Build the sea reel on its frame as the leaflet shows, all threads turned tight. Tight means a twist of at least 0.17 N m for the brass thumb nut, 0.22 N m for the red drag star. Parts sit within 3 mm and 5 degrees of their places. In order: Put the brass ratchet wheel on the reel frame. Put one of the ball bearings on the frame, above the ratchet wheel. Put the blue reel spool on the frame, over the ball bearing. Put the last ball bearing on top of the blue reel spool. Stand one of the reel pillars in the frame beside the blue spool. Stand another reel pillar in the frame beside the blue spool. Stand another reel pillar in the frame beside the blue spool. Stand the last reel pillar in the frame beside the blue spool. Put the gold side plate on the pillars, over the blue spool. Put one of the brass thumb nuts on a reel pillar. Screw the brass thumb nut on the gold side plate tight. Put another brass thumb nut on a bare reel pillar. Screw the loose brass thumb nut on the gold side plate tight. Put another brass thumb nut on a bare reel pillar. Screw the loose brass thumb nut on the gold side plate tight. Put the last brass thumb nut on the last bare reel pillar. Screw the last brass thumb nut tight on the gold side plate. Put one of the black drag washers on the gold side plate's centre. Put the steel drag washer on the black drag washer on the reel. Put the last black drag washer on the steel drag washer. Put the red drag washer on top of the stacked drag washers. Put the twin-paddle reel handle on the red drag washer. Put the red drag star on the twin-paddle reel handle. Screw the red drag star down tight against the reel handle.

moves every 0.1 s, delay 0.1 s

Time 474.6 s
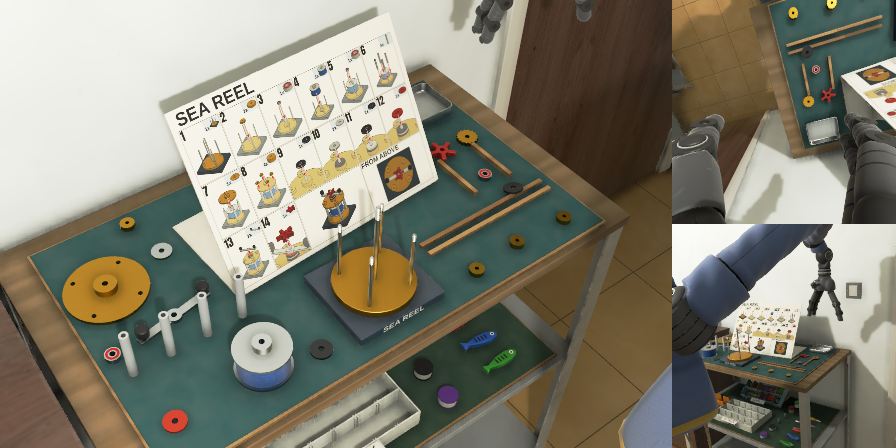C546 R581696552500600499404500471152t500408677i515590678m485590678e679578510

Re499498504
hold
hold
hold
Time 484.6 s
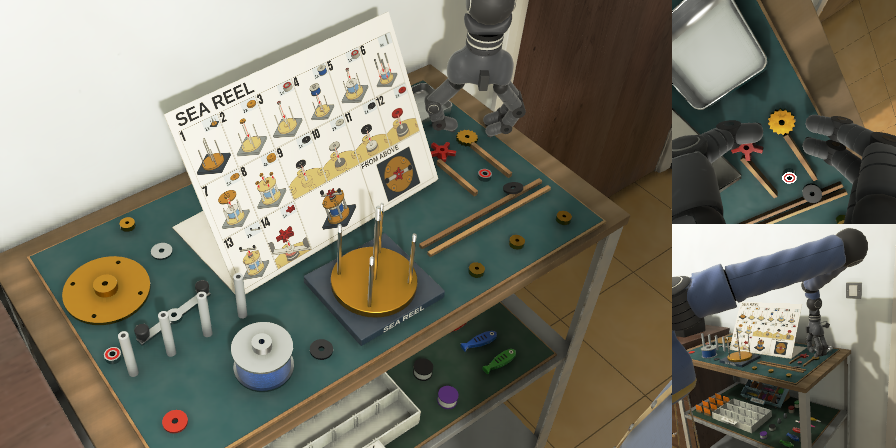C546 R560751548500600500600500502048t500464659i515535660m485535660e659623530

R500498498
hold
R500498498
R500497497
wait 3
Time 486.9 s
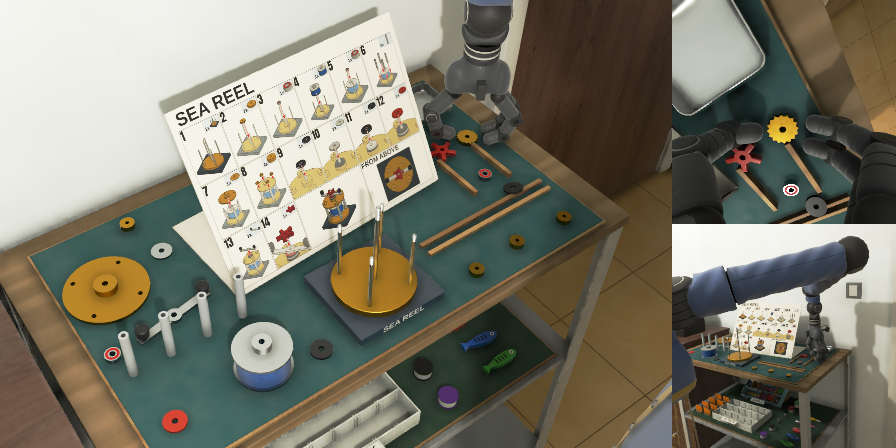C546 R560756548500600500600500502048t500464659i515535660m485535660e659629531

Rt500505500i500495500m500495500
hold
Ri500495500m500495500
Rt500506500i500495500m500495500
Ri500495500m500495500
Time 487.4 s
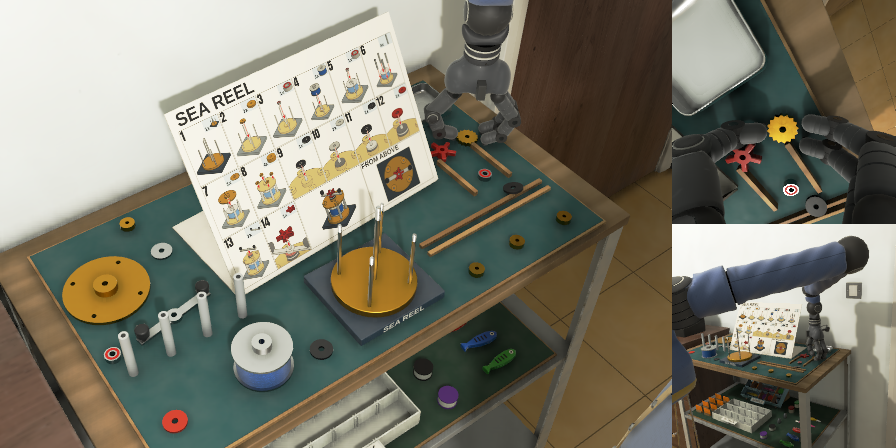C546 R560756548500600500600500502037t500469659i515529660m485529660e659629531

Ri500495500m500495500
Rt500498500i500495500m500495500
Rt500497500i500495500m500495500
Ri500495500m500495500
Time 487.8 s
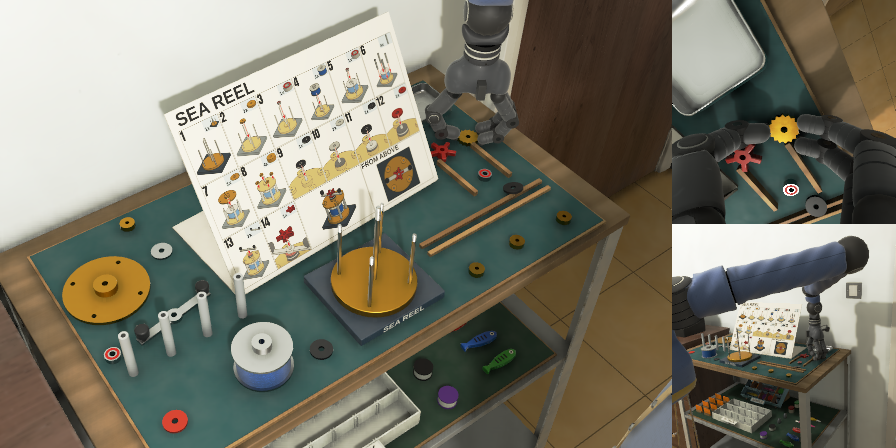C546 R560756548500600500600500502030t500471659i515524660m485524660e659629531

Ri500495500m500495500
Ri500495500m500495500
Ri500495500m500495500
Ri500499500m500500501
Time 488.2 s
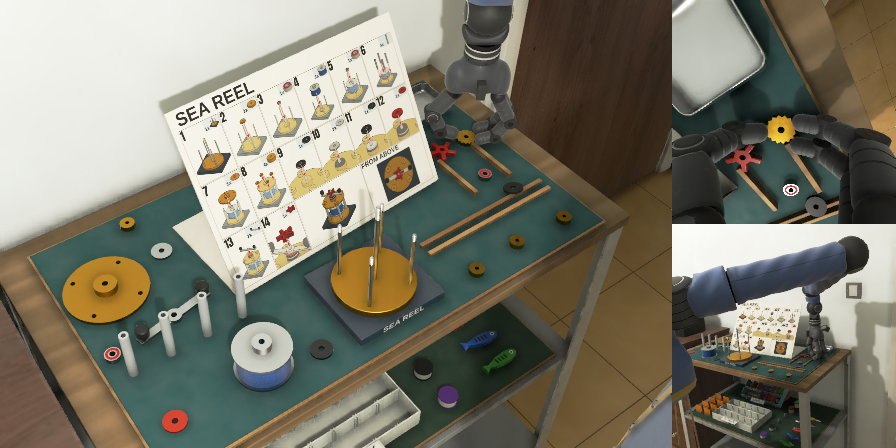C546 R560756548500600500600500502026t500469659i515518660m485518661e659629531

Rt500506499i500499499m500499499
Rt500508497i500498498m500497498
Rt500510497i500495497m500495497
R500494499t500506498i500496498m500496498
R500487499
R500475497
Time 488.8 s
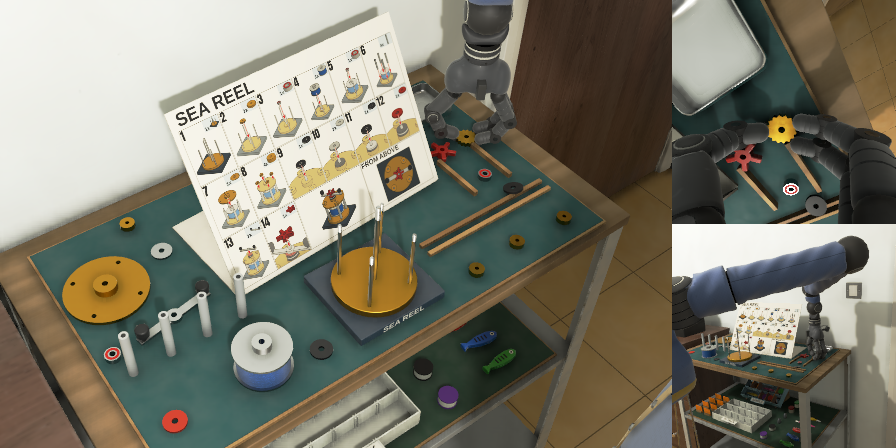C546 R560755548500600500600500502026t500471659i515519660m485519661e660628531

R499463494501499499500
R499455489
R498451482500498500500t500507497i500495498m500495497e505479494
R498451476499496500500t500508496i500494497m500494497e505478493
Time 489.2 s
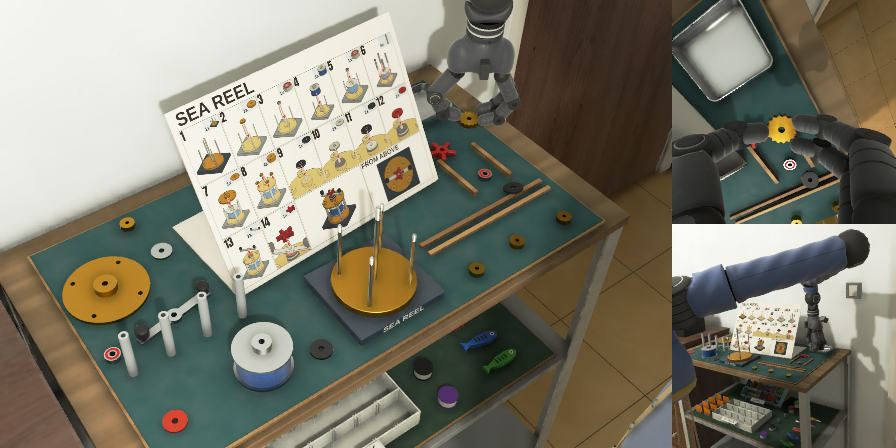C546 R560740546500600501600500503026t500471660i515519660m485519661e663620529

R497454469499495499500e503480494
R497459463500494499500e501481494
R495463459500494499500
R491467455499493499500e492475493
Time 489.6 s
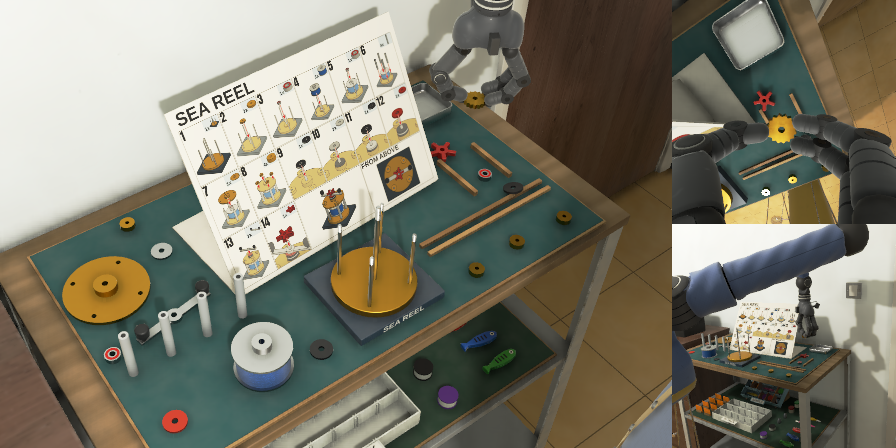C546 R559721532500600501599500511026t500471659i515519660m485519660e664611526

R486472453499492499500e485469491
R481476452499491500500e479469490
R477480452499491500500e474467488
R475484453499491500500e469470488
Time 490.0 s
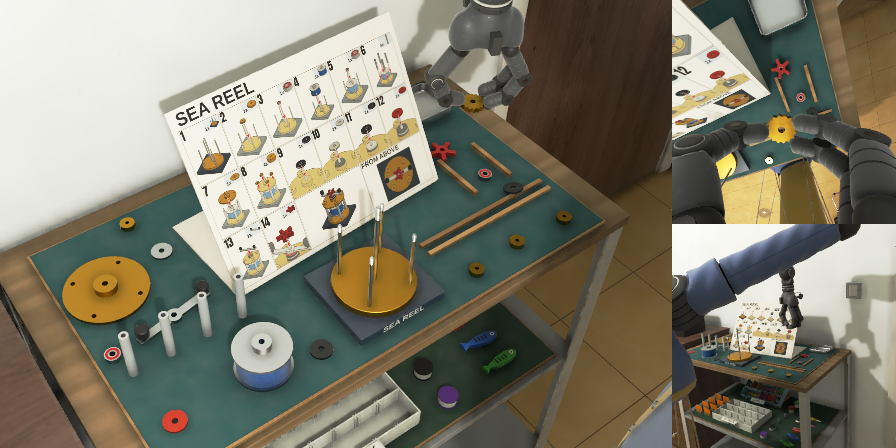C546 R552710513500600501597500523026t500471659i515519660m485519660e655597521

R473487453499491500500e467479491
R471489454499491500500e464486493
R469491454499491500500e461490494
R468493454499491500500e460491493
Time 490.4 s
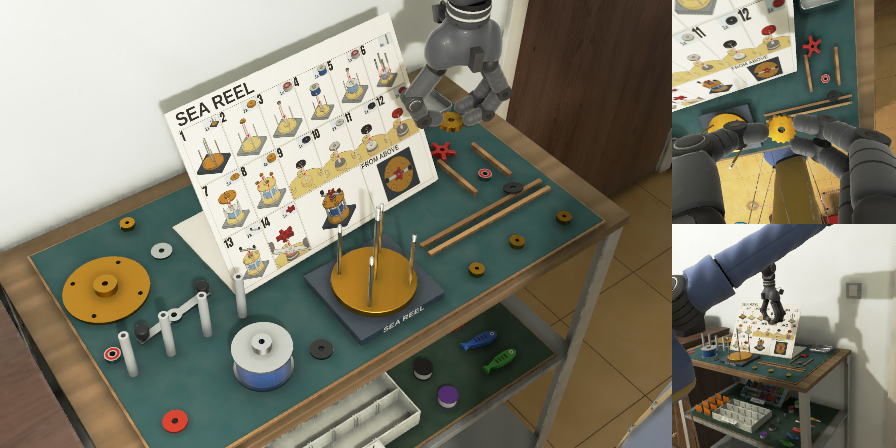C546 R540705494500600501593499536026t500471659i515519660m485519660e639588517

R468494455499491500500e459491491
R467495455500491500500e458492490
R467496455500491501500e458494489
R470498458499492501500e461496489
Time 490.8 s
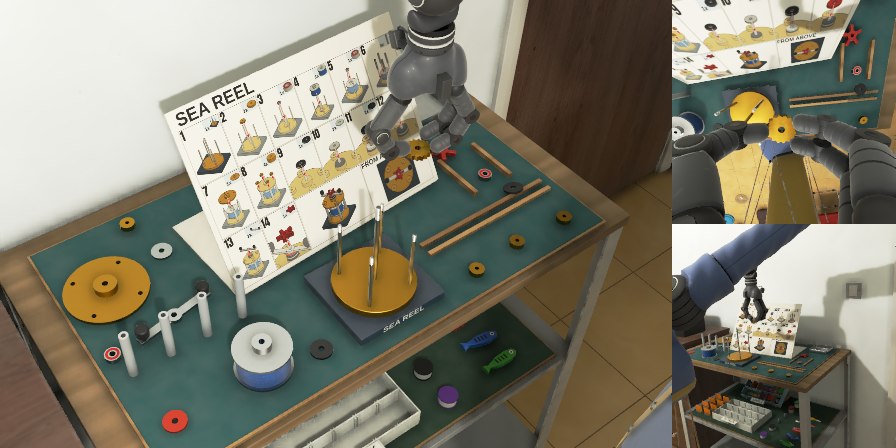C546 R526703476501600501588499548026t500471659i515519660m485519660e620583512

R473500462499493500500e464498490
R479503470499494500500e470501492
R485506479499495501500
R492508488
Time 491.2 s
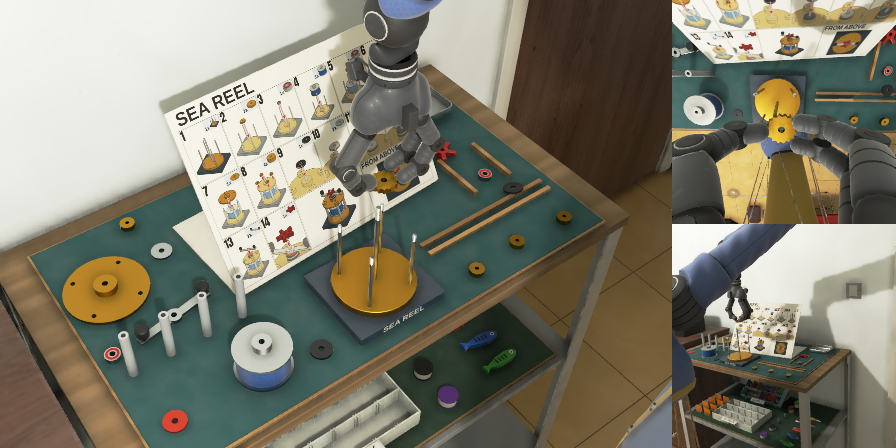C546 R515705461501600500583499556026t500471659i515519660m485519660e606582507

R497509494
R500507497500500500500t500507497i500495498
R500504498t500506497i500496498m500496498
R500502498
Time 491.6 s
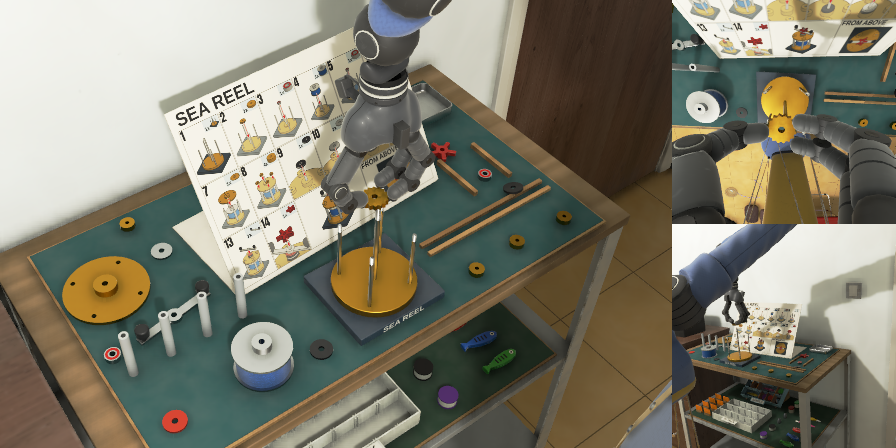C546 R514708460500600500582500558026t500471659i515519660m485519660e603584508

hold
R500499499
hold
hold
hold
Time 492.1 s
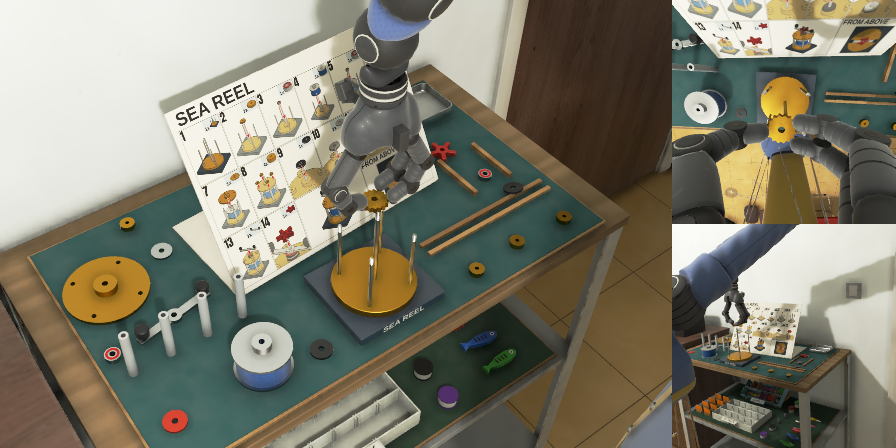C546 R514709460500600500582500558026t500471659i515519660m485519661e603584508

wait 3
R501500499
R502501499
R504502499
R503502499
R501502499
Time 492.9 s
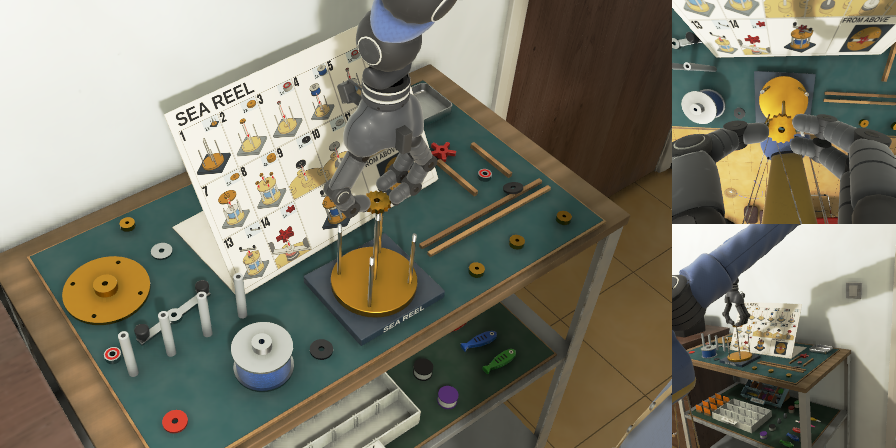C546 R515710460500600500582500558026t500471659i515519660m485519661e604585509

R500502498
R500503498
R500504499
R500505499
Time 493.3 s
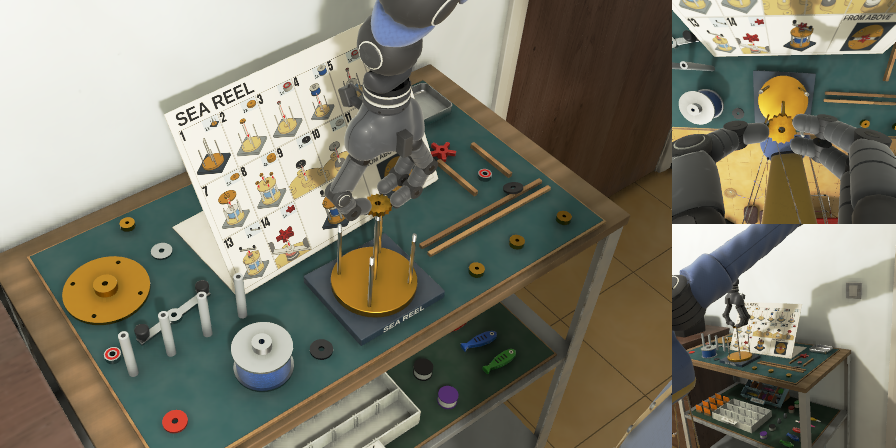C546 R515712460500600500582500558026t500471659i515519660m485519660e604586509

R500505499
R500504499
R500504498
R499505498t500507497m500495497
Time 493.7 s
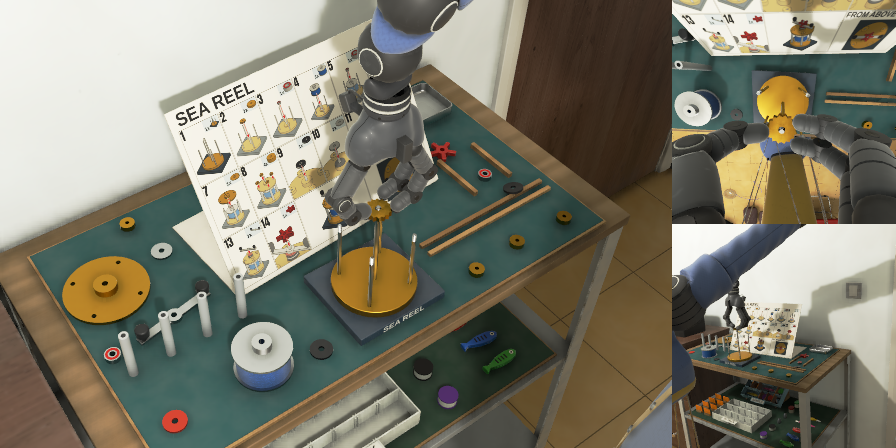C546 R515714460500600500582500558026t500471659i515519660m485519660e603588510

R500505499t500506497
R500504499
R500504499t500506497i500495498
R500505498m500495498
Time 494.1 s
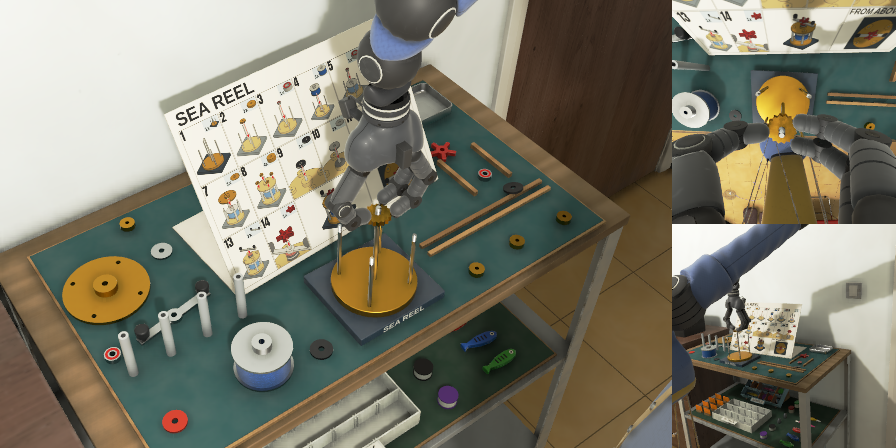C546 R515717460500600500582500558026t500471659i515520660m485519660e602589511

R500505499
R500503499
hold
Rt500507497m500494497
